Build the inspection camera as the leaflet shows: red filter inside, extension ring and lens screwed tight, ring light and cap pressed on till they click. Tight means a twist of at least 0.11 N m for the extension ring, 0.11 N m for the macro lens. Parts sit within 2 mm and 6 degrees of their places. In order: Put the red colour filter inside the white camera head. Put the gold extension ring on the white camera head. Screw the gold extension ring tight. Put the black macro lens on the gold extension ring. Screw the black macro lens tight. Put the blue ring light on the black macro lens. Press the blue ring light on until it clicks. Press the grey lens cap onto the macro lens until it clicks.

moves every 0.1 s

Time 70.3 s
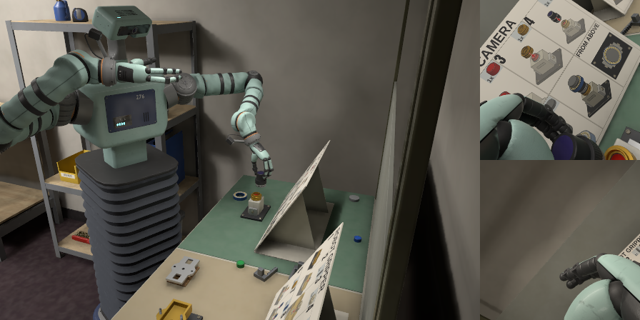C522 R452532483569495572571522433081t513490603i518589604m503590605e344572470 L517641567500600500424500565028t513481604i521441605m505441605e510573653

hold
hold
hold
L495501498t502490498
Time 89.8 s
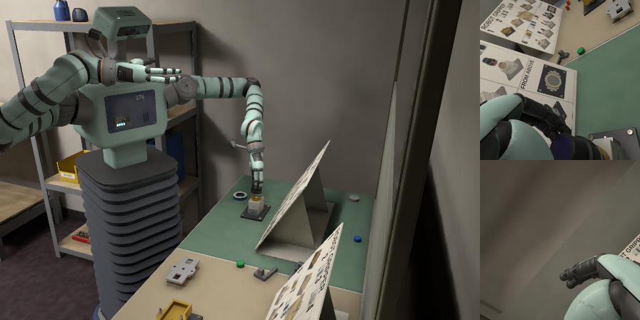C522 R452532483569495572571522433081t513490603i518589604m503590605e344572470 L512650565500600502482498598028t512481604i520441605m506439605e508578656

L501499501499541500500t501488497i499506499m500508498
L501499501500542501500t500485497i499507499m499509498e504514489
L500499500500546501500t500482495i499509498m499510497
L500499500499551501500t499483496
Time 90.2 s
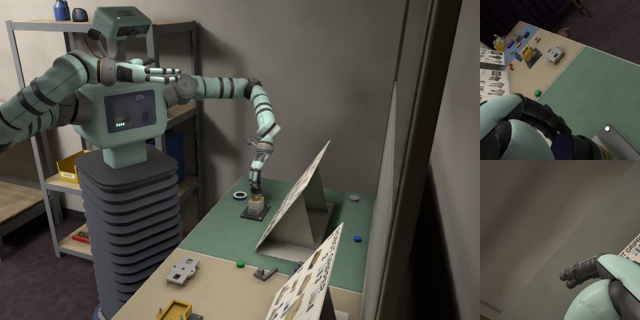C522 R451532483569495572571522433081t513490603i518589604m503590605e344572470 L513650565501600501545498589027t514480604i520441605m505440605e510581651

L500498500499554501500t499485496i499508498m500508497
L500498499500554501500t499488497i499506498m500507498
L499498499500545500500t500495499i500503499m500503499
L499498499500531500500t500501500i500500501m499500500
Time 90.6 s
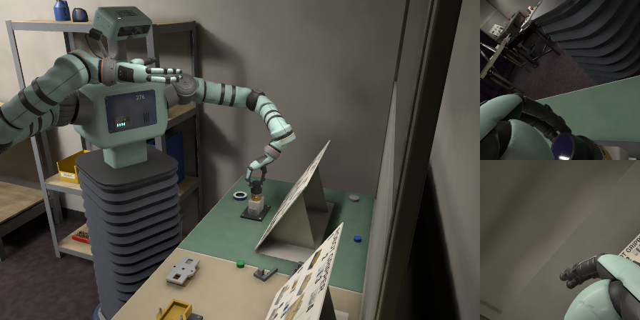C522 R452532483569495572571522433081t513490603i518589604m503590605e344572470 L513650566500600499594500534028t514481604i520441605m505440605e513589637

L499498499501511500500i500499500m500499500
L499498500501492500500t499501500i500499500m500498500
L499499501500472500500t499501500i500498500m500497500
L498499501500456499500t499503500i500496500m500496500e495488532
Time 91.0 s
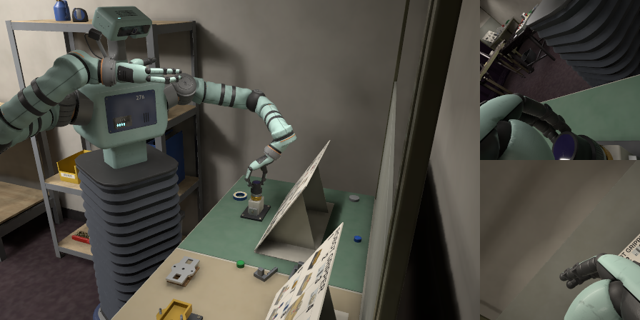C522 R452532483569495572571522433081t513490603i518589604m503590605e344572470 L513650565500600500591500542032t514483605i520439606m505438605e513589639

L499498501500447499500t499507500i500493500m500494500
L499498501499445500500t499506500m501496500
L499498501499449500500t499503500
L499499501499455500500
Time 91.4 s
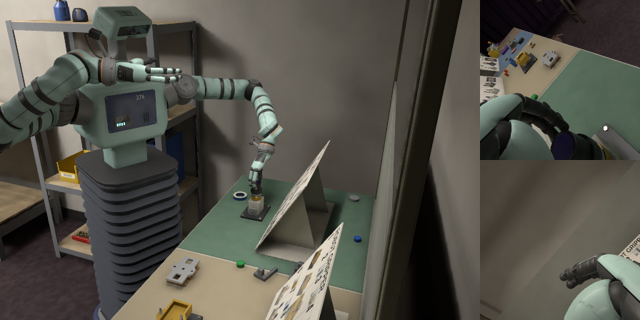C522 R452532483569495572571522433081t513490603i518589604m503590605e344572470 L513650565501600502534498594044t513489605i520432606m505433605e510580652

L498499500499458500500
L497498500499460500500e496502508
L497498500499460499500e494522509
L499498500499456499500
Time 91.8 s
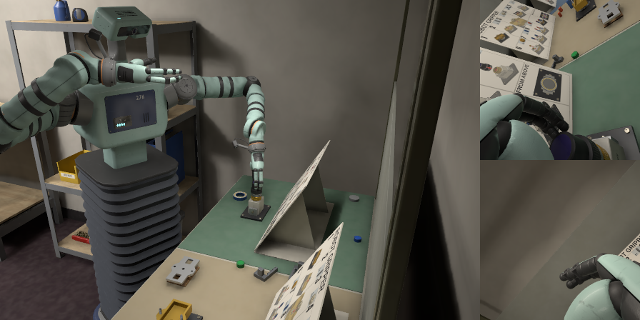C522 R452532483569495572571522433081t513490603i518589604m503590605e344572470 L512650565499600502474498596044t513489605i520432606m505433605e508581657

L500498500499450499500
L500498500499447499500
L500498500500445498500
L500498499501447498500t500494500i500505500m500505500
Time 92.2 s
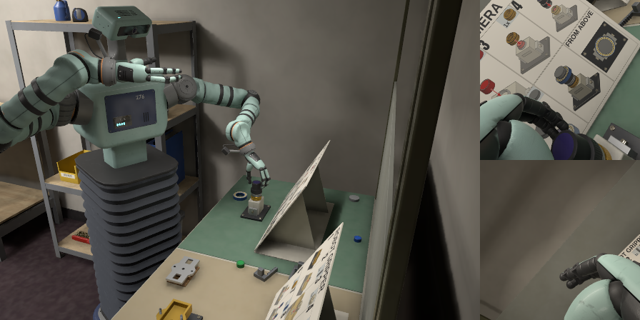C522 R452532483569495572571522433081t513490603i518589604m503590605e344572470 L513650566499600500413499550044t513489605i520432606m505433605e508595650

L499498499501451498500
L499498500501464498500i500506500m500505500
L499497500501483498500t500495500i500506500m500505500
Lt500496499i499503499m500502499
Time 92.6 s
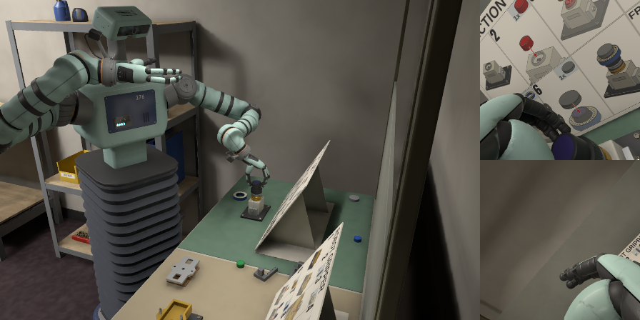C522 R452532483569495572571522433081t513490603i518589604m503590605e344572470 L513650565500600500400500499032t513483605i520439606m505439606e508605638

Lt501484496i499507498m500507497
L499499501500500500500t503471490i498513496m499514495
Lt503465485i498517495m499518493
Lt503467486
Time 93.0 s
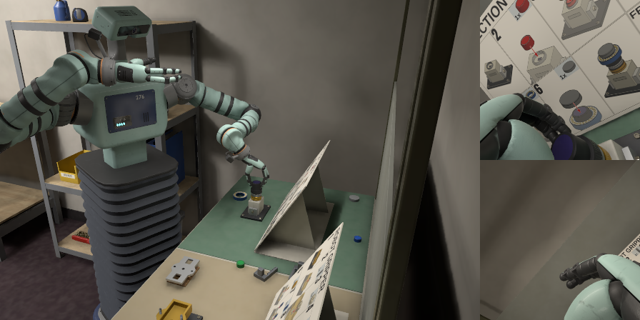C522 R452532483569495572571522433081t513490603i518589604m503590605e344572470 L513650565501600500400501499026t513479604i520441605m505440605e508605637

L500498501500508500500t503469488m500517494
L500499502500525500500t502473490i498514496m500514495
L500499502500540501500t501478493i499510498m500511497
L499499502500549500500t500485496i499507499m500508498
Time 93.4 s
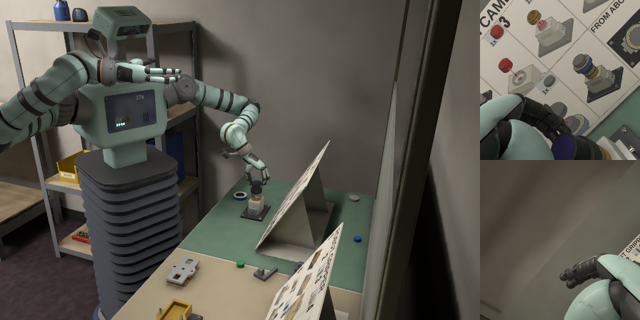C522 R451532483569495572571522433081t513490603i518589604m503590605e344572470 L513650565500600500409499541027t514480604i520441605m505440605e507601646

L499499501500554500500t499489498i499505500m500505499
L499500501500556501500t499493499i499504500m500504499
L499500501500554501500t499495499i500503499m500504499
L499499501499549501500t499496499i500502499m500503499e503467504
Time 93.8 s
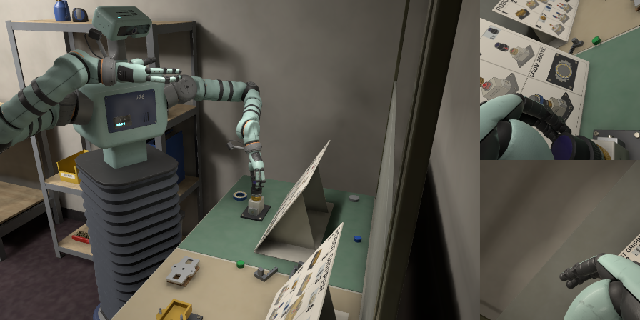C522 R452532483569495572571522433081t513490603i518589604m503590605e344572470 L512650565500600502467498594028t513481604i520441605m505440605e507585657

L500499501499545501500t499497499
L501499501499543500500t500493499i500503500m500505499
L501499501499543500500t501487497i499506499m500507498
L500499501500545501500t501478494i499510498m500511497
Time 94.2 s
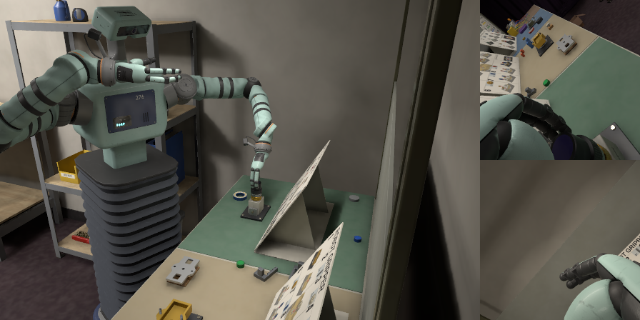C522 R451532483569495572571522433081t513490603i518589604m503590605e344572470 L513650565501600501531498595028t514480604i520441605m505440605e509580654

L500498500500550501500t500477493i498511497m500512496
L500498500500554501500t500479494
L499498499500555501500t499482495i499510498m499510497
L499498499500549501500t500490498i500505499m500506499
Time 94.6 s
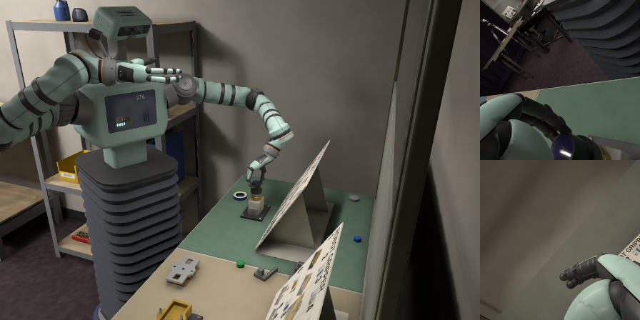C522 R452532483569496572571522433081t513490603i518589604m503590605e344572470 L513650566500600500590500544027t513480604i520441605m505440605e512589642

L499498499500535501500t500499500i500501500m500501500
L499498499500517500500t500501500i500499500m500499500
L498498500500498499500t500501500i500498500m500498500
L498499501501478500500t499501500i499498500m500498500
